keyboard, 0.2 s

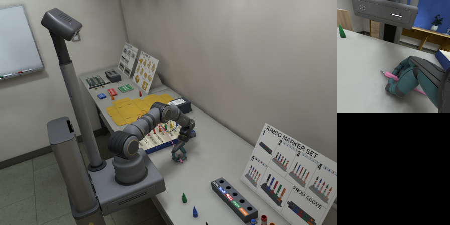R -73 981 1333, 17 84 -52, -95 0 -32, 3, tips 15 26 91, 15 49 92, 6 36 62. Base. Camera 981, -6 45 89, 99 14 0

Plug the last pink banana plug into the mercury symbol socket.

> x3 thumb 1 7 -3 index 2 -7 -4 middle 0 0 -3
